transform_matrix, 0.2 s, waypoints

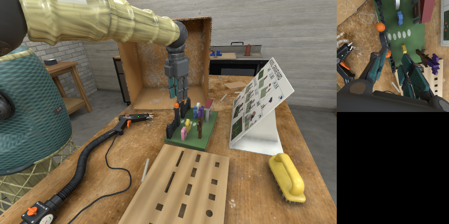R 759 -56 192, 0 1 -100, 56 -83 0, 36. Base. Camera 706 -678 479, 0 86 -51, 100 -5 -8
matrix: 0.829 0.559 0.004 0.759 0.559 -0.829 0.007 -0.056 0.007 -0.003 -1.000 0.192; gripper: 0.036
base: 0.000 0.000 0.000

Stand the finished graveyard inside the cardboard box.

matrix: 0.902 0.431 0.005 0.763 0.431 -0.902 0.006 -0.060 0.007 -0.004 -1.000 0.192; gripper: 0.039
